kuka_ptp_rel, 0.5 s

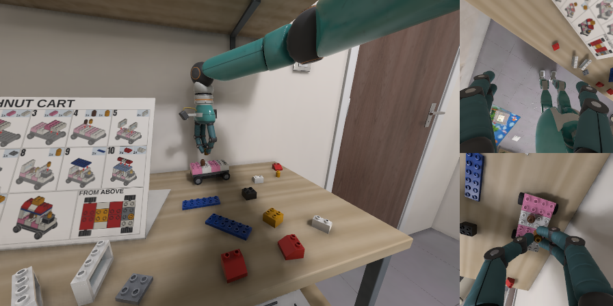R joints 96 66 -83 63 99 -82 22, 598 -390 108, 0 -1 -100, 100 -9 0, 4, tips 0 -12 145, 12 8 146, -12 10 147. L joints 112 71 -59 98 110 -111 149, 456 220 342, 0 0 -100, 0 -100 0, 126, tips 0 75 145, 12 -74 147, -12 -74 147. Torso joints 448. Base. Head -46 15. Camera 170 -67 237, 67 -69 -27, -72 -70 0

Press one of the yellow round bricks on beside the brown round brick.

R: PTP_REL {A1 -2.97, A2 1.08, A3 0.51, A4 3.50, A5 -1.22, A6 4.88, A7 1.81}
R: GRIP(0.0)
L: PTP_REL {A1 -0.02, A2 0.03, A3 0.00, A4 -0.02, A5 -0.01, A6 0.01, A7 -0.05}
